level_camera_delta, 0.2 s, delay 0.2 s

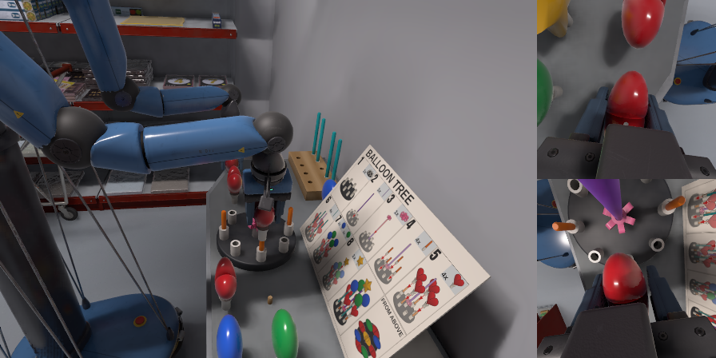R 15 463 582, -2 98 17, 99 0 15, 51. L -89 546 941, 7 91 -42, -99 0 -16, 46. Base. Camera 622, 3 53 85, 100 -6 0

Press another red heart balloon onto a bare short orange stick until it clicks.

R500499500500500500512 L500499500500500500492
